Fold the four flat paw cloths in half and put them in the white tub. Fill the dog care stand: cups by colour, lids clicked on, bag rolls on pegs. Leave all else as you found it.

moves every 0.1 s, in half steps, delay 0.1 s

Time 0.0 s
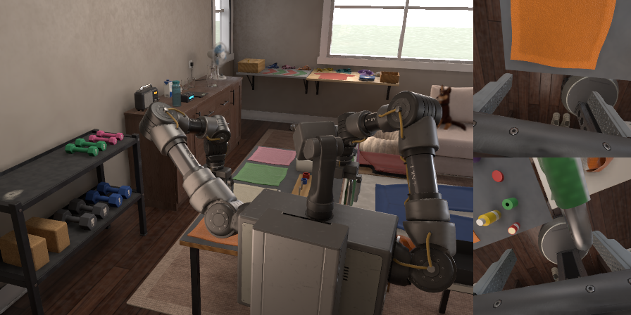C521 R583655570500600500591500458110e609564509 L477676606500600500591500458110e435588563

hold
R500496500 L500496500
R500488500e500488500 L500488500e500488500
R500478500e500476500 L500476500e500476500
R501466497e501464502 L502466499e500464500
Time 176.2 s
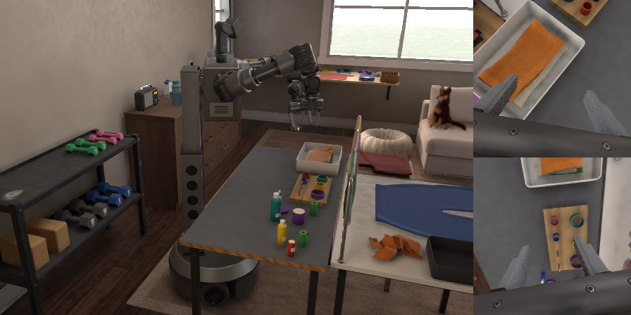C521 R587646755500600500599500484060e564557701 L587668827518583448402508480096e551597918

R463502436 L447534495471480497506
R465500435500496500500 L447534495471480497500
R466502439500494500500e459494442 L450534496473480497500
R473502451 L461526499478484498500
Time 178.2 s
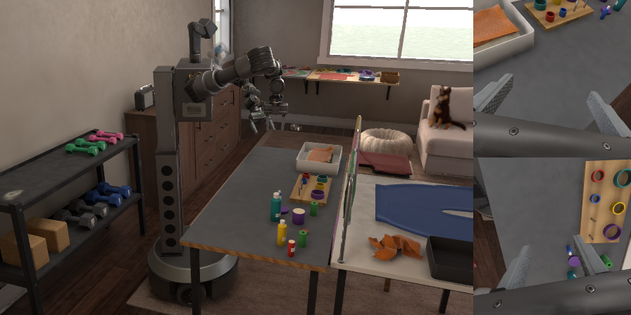C521 R539647732501600500600499490060e517558679 L533679824536563431411500454107e494621932

B466500501
B481500500
B494500498
B500500490
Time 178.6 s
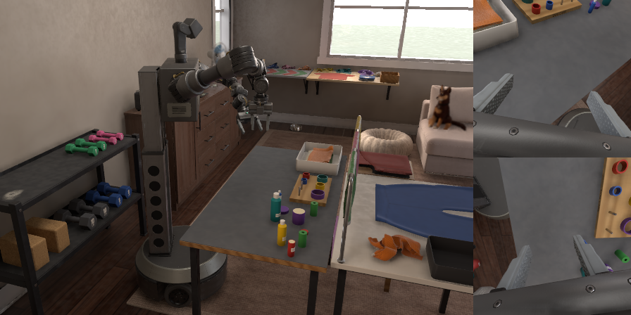C521 R523646732501600500600499490060e502558678 L517678823536563431411501454107e479621931

L507506501 B501500479
B500500467
R493500495 L495498496 B500500456
B500500445
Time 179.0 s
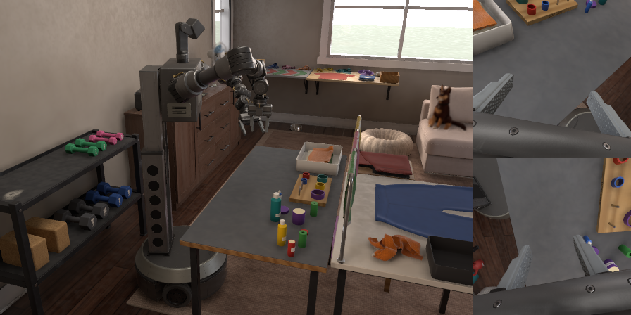C521 R521647726500600500599500485060e496558674 L521679818532563429409500459107e487621928

B500500438
R502504499 B500500432
R500502500 B500500426
L497502499 B500500422
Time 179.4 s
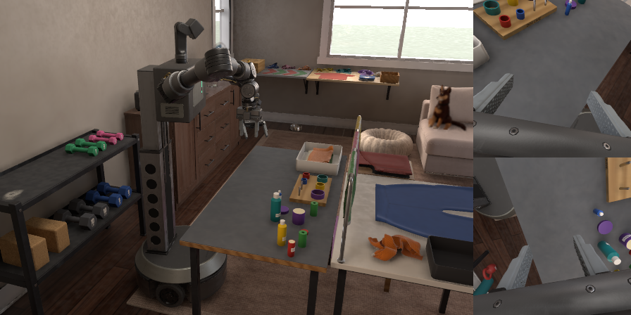C521 R507647707500600500595500468060e474558660 L523679797519563425403500476107e510621912

R496500497 B500500421
B500500420
B500500421
B500500426
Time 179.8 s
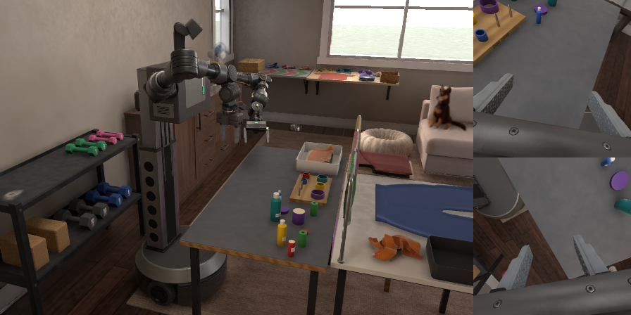C521 R484647687500600500584500446060e441558649 L521679771501563422400500499107e535621885

B500500432
R499502503 B500500438
B500500446
B500500457
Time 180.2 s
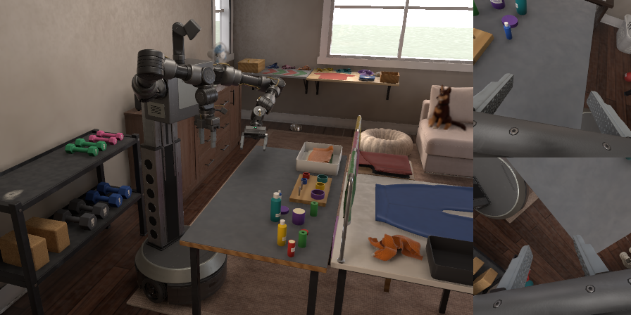C521 R461647674500600500572500430060e411558646 L515679748485563424402500520107e552621857

B500500467
R504502503 B500500477
L502502504 B500500490
hold
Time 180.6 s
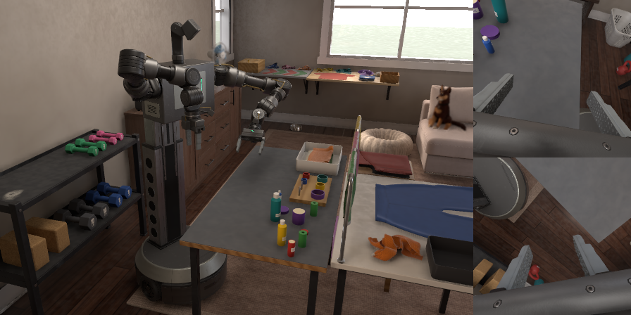C521 R449647669500600500564500423060e396558647 L510679738477563426405500530107e558621842

hold
hold
hold
hold
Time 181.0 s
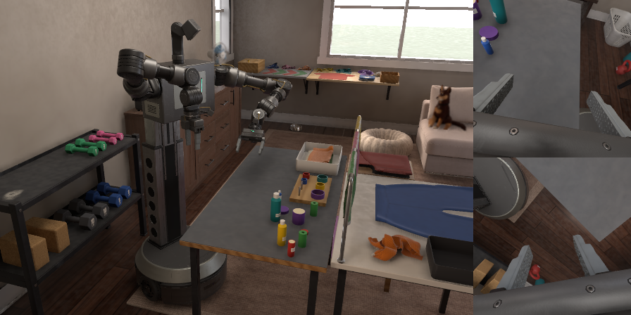C521 R449647669500600500564500423060e395558647 L510679738476563426405500531107e558621842

B501500502
B506500510
B515500524
L504504500 B524501539
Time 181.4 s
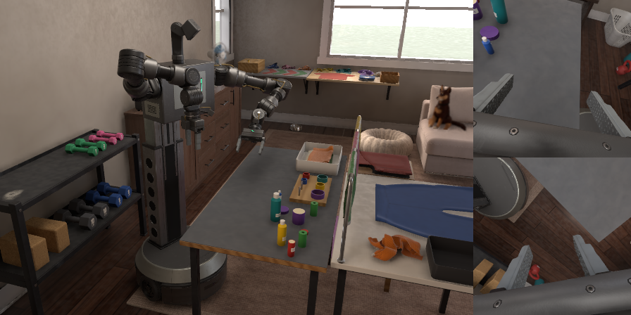C521 R450647669500600500564499423060e398558646 L510678738477563426404501530107e558621843

R511506499 B531501552
L507506501 B537502561
R505502502 B541503568
B544503573
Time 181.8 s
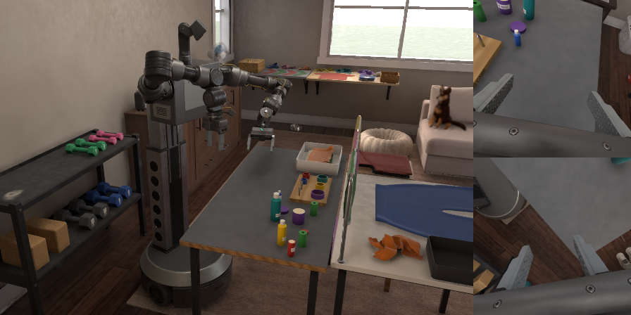C521 R478647668500600500575500433060e429558638 L527679745488563423401500516107e559621856

B545503573
R501502502 B544503571
B542503570
B538503563
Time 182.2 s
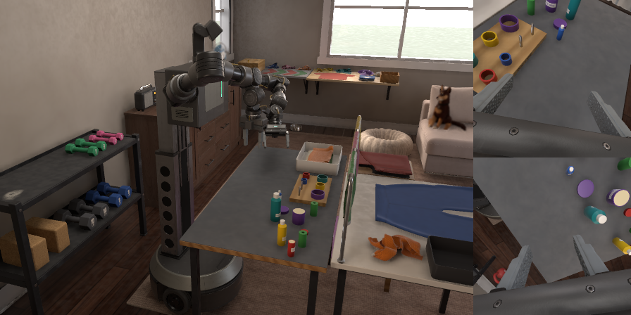C521 R518647675500600500587500451060e477558635 L550679761505563423400500494107e557621876

B533502553
B526501540
R495500498 B517501527
B508501514
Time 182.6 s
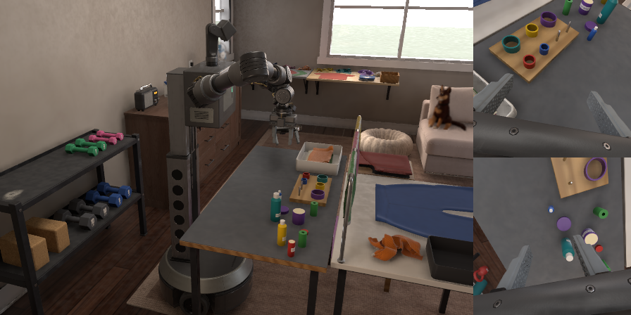C521 R548647686500600500594500466060e513558639 L565679776517563424403500478107e553621890

R491500496 L495500496
hold
hold
hold
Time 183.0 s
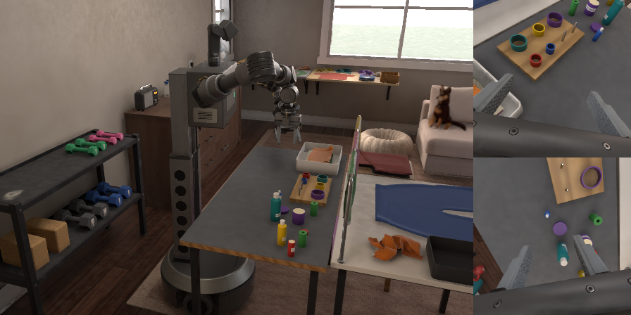C521 R551647687500600500595500468060e518558640 L566679777519563425403500476107e552621891

hold
hold
hold
hold
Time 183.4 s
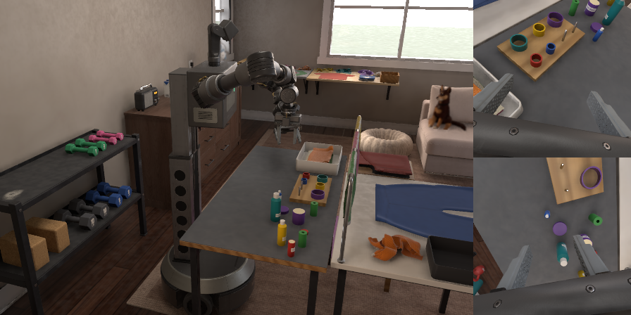C521 R551647687500600500595500468060e518558640 L566679777519563425403500475107e552621891

hold
hold
R498522501 B500500500
R496546500500500500497
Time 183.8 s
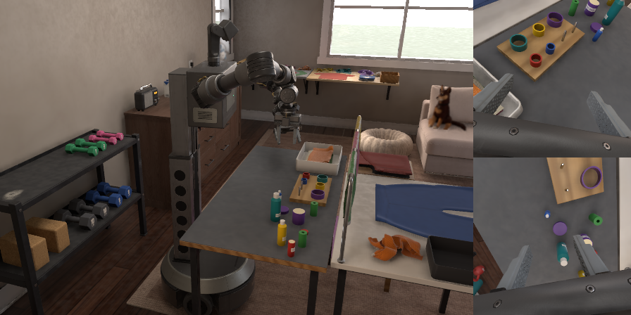C521 R551647687500600500595500468060e518558640 L566679777519563425403500475107e552621891

R492568498
R492580498
R490588499
R488588500500500500495e521550497
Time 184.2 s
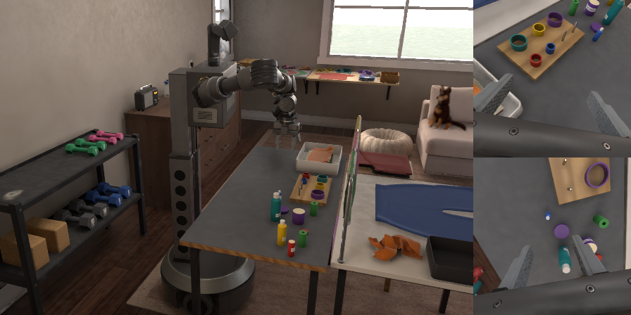C521 R550659687500600500595500468057e522566639 L566679777519563425403500475107e552621891

R488588500e521548500
R491586500e519550501
R491586500500498500500e517552502
R490584499
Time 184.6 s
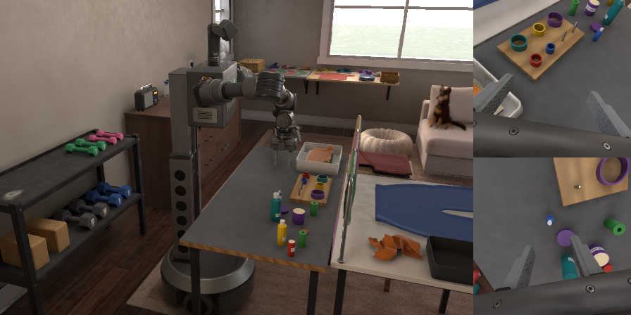C521 R548676687500600500595500468052e527578639 L566679777519563425403500475107e552621891

R493574499
R496562500
R500552500e502542495
R500544500e498544492
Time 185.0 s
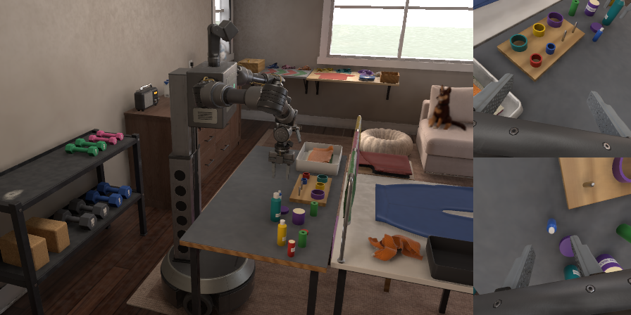C521 R546693687500600500595500469052e530592639 L566679777519563425403500475107e552621891

R499536498
R499528498
hold
R501504502
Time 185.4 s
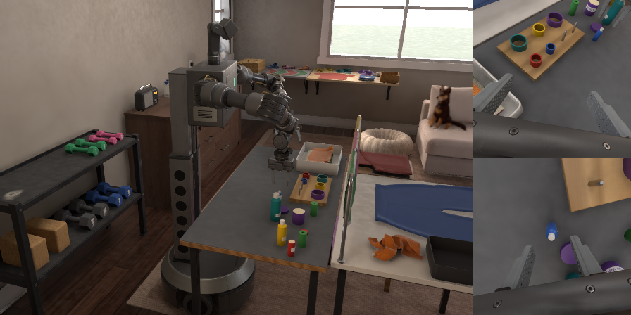C521 R546699686500600500595500469052e530597639 L566679777519563425403500475107e552621891

hold
hold
hold
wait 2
R499502498
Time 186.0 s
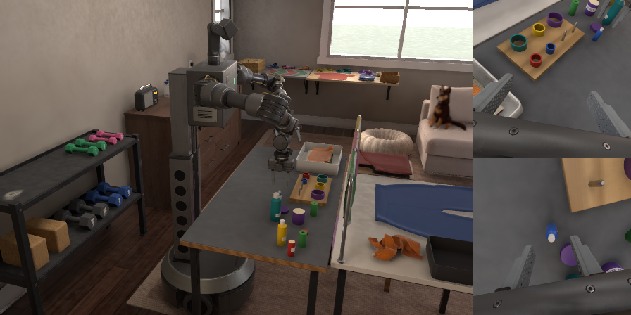C521 R546699687500600500595500469052e530598639 L566679777519563425403500475107e552621891

hold
hold
hold
R500512500500500500496
R500522500500500500492
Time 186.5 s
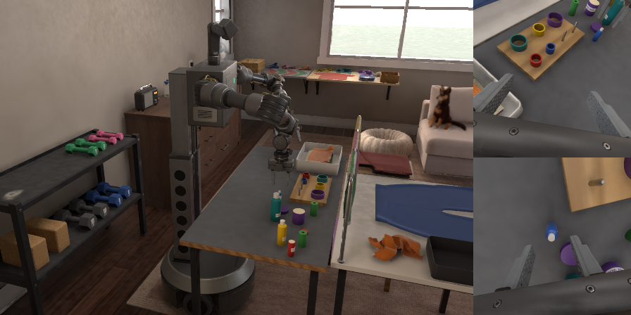C521 R546699686500600500595500469052e530598639 L566679777519563425403500475107e552621891

R500532500
R500536500500500500489
R500538500
R500538500
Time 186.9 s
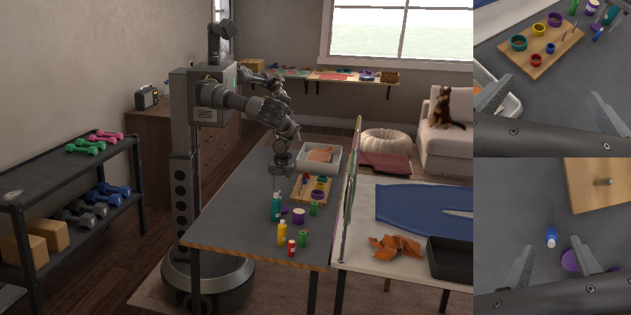C521 R546706686500600500595500469052e530602639 L566679777519563425403500475107e552621891

R501534502
R500528500500500500487
R500524500
R500520500
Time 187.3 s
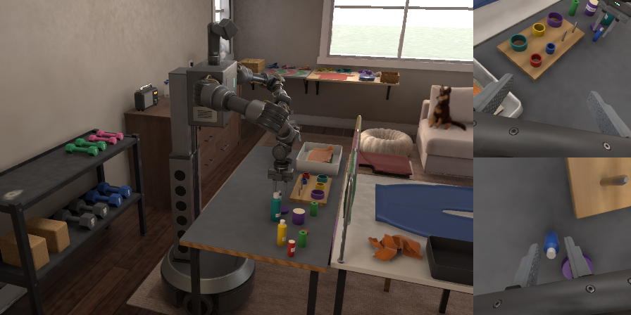C521 R546712686499600500595500469036e530607640 L566679777519563425403500475107e552621891

R501516502
R500510500
R500506500
hold
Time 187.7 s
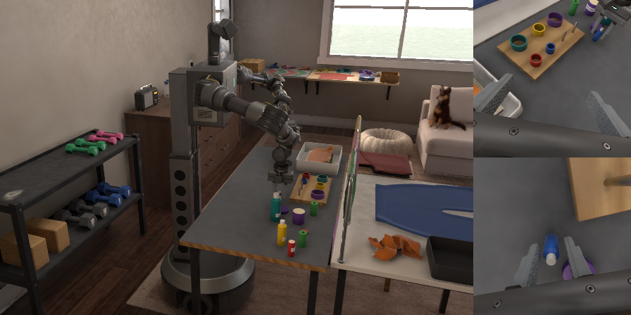C521 R546714686500600500595500469036e530609641 L566679777519563425403500475107e552621891

hold
R500502500500500500495
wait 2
R500502500500500500495
hold
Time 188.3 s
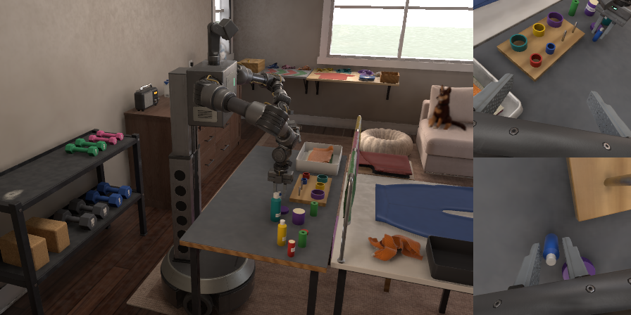C521 R546714686500600500595500469031e530609641 L566679777519563425403500475107e552621891

R500502500502500499495
hold
R500504500500500500495
hold
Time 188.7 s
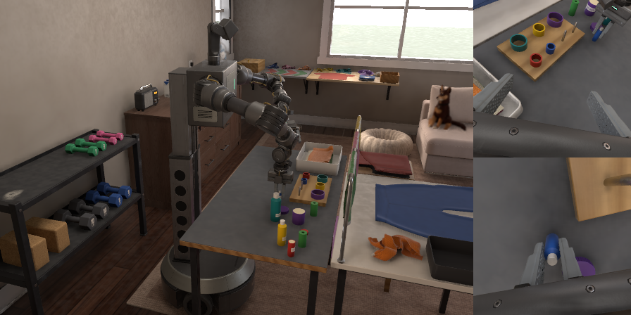C521 R546714686500600500595500469021e530609640 L566679777519563425403500475107e552621891

R500502500500500500495
hold
hold
hold
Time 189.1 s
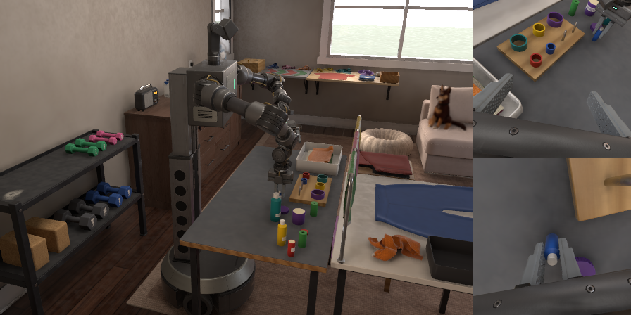C521 R546714686500600500595500469020e530609640 L566679777519563425403500475107e552621891

R500492500
R500478500
R500464500e501464497
R499458503e503454496
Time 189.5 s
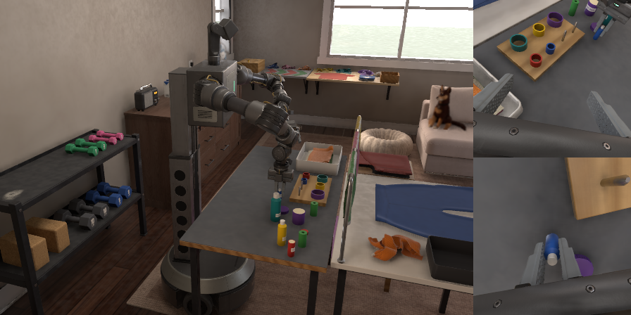C521 R546711686500600500595500469020e530608640 L566679777519563425403500475107e552621891

R506454515
R514454529
R520452541
R525456546
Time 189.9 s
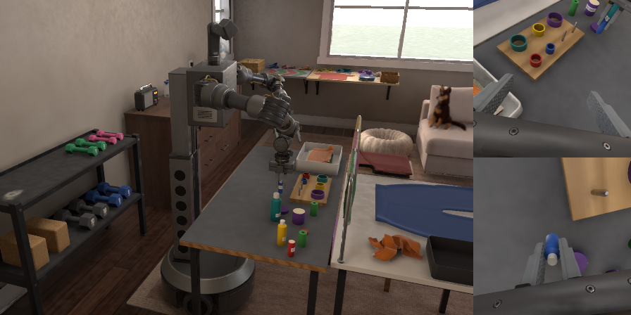C521 R548701690500600500595500469020e532600641 L566679777519563425403500475107e552621891

R533468552
R541482558
R551490563
R553494564
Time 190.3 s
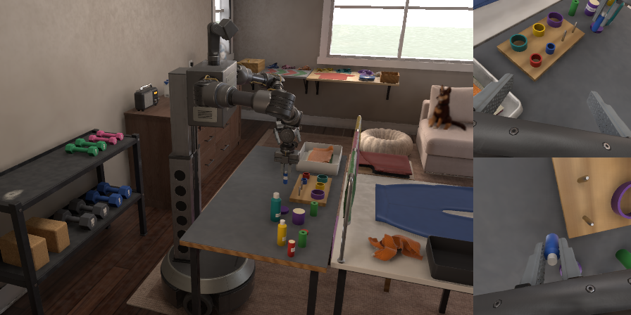C521 R555695701500600500595500469020e539596650 L566679777519563425403500475107e552621891

R553496564e536488567
R551496563e534484570
R550498559e528492564
R549502555e524500560
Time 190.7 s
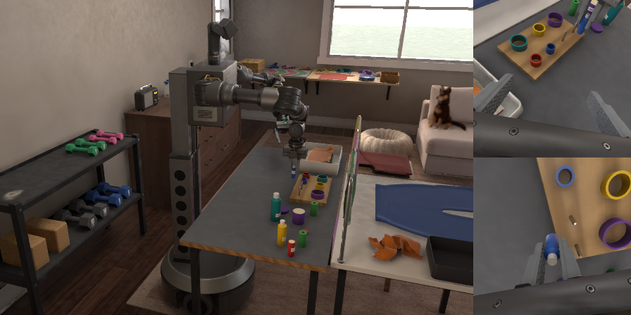C521 R566694715499600500595501469020e547595664 L566679777519563425403500475107e552621891

R545508548e520502553
R545510544e517502552
R543514541e516504550
R540512540
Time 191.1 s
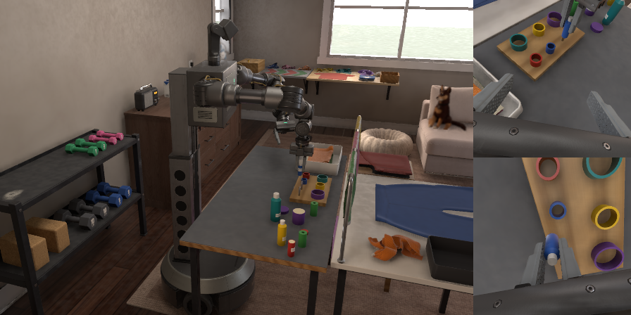C521 R575695724499600500595501469020e551596676 L566679777519563425403500475107e552621891

R530516529
R519520519
R509522509
R504524503
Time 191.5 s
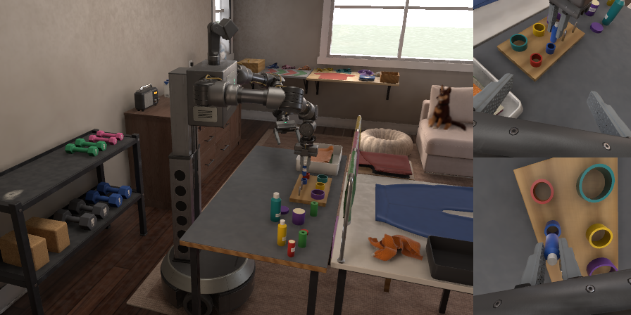C521 R581698730500600500595500469020e553599685 L566679778519563425403500475107e552621891

R500522500
R500516500
R500510500
hold
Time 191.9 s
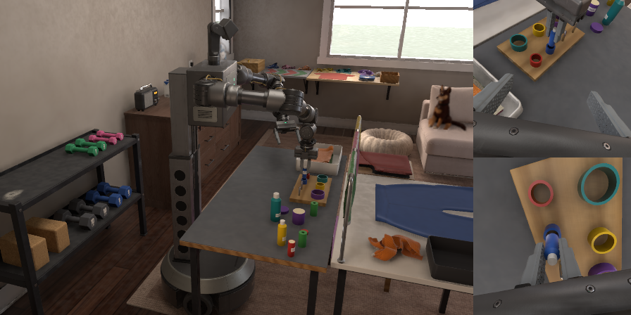C521 R581702730500600500595500469020e553602686 L566679777519563425403500475107e552621891

R499502498
hold
hold
R500504500
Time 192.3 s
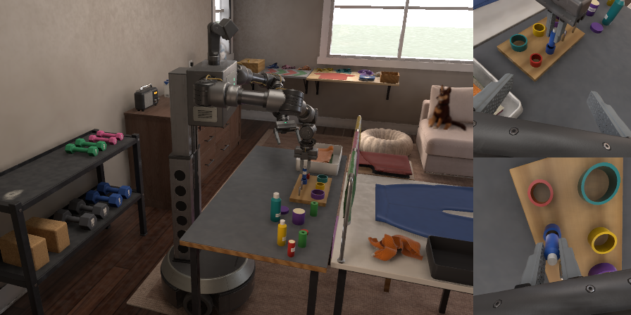C521 R581702730500600500595500469020e553602686 L566679777519563425403500475107e552621891

R500506500
R500510500
R500510500
R500510500
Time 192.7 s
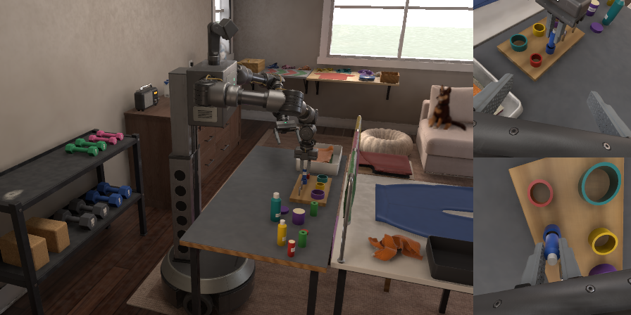C521 R581703730500600500595500469020e553603686 L566679777519563425403500475107e552621891

R500508500
R500508500
R500508500
hold
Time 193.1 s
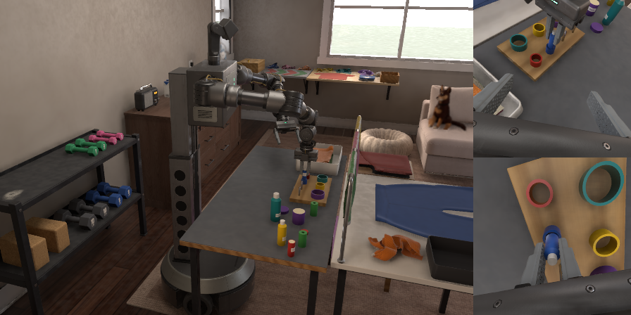C521 R581704730500600500595500469020e553604686 L566679777519563425403500475107e552621891

hold
hold
R500504500
R500508500
R500512500
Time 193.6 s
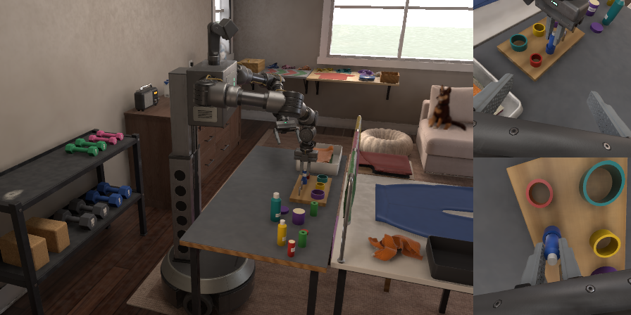C521 R581705730500600500595500469020e553604686 L566679777519563425403500475107e552621891

R500512500
R500512500
R500512500
R500514500
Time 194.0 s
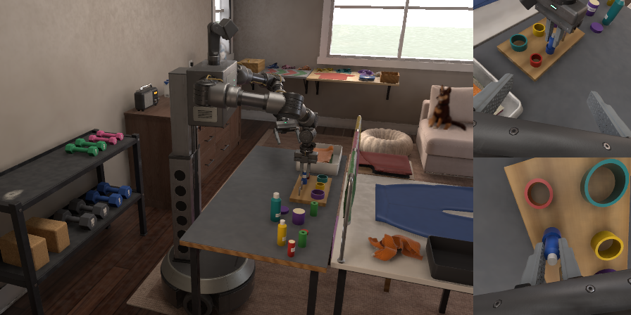C521 R581707730500600500595500469020e553606687 L566679777519563425403500475107e552621891

R500514500
R500512500
R500508500
hold
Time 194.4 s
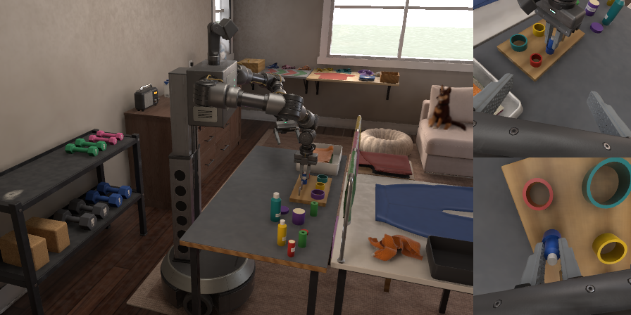C521 R581709730500600500595500469020e553608687 L566679777519563425403500475107e552621891

hold
R499506498500500500520
R499504498
hold
hold
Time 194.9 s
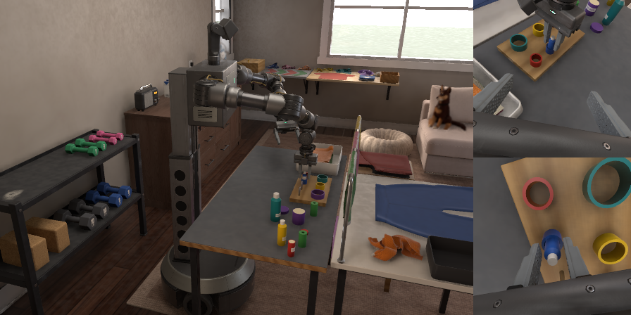C521 R581709730500600500595500469039e553608687 L566679777519563425403500475107e552621891

hold
hold
R500488500
R500472500500500500503
R500454500
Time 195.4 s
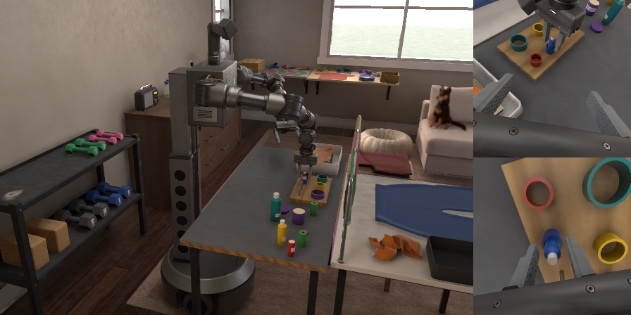C521 R581708730500600500595500469040e553607687 L566679777519563425403500475107e552621891

R500446500500500500506
R498444492
R498446480
R497450454
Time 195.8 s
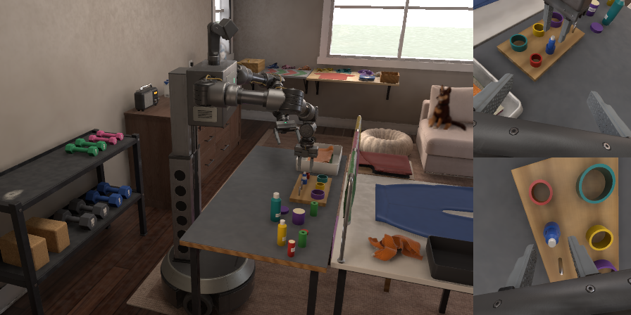C521 R581697730500600500595500469046e553600684 L566679777519563425403500475107e552621891

R496454429500500500504
R490462412
R487472402
R482486396e460472415
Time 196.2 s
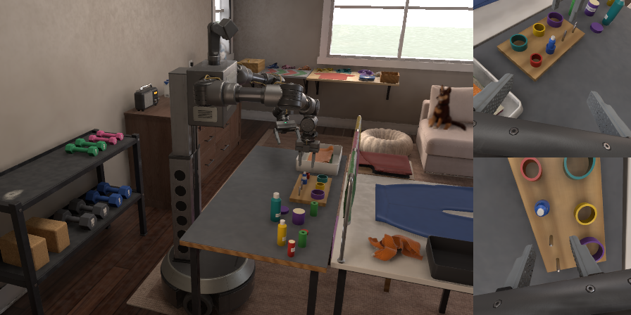C521 R580688717501600500595499469050e550592672 L566679777519563425403500475107e552621891

R479496391e455478413
R478500389e451480419
R479498386e447484420
R476500385e445490425
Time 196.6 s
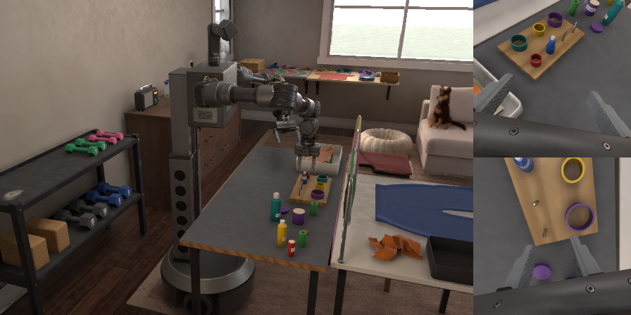C521 R576685695500600500595500469050e541589654 L566679777519563425403500475107e552621891

R476500385e443490429
R477502387e442492436
R479500386e440490440
R478500384
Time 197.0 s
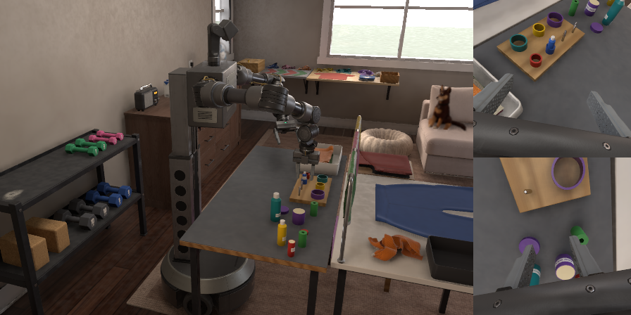C521 R572685672500600500595500469050e529588639 L566679777519563425403500475107e552621891

R477500387
R474502386
R474504389
R471508388
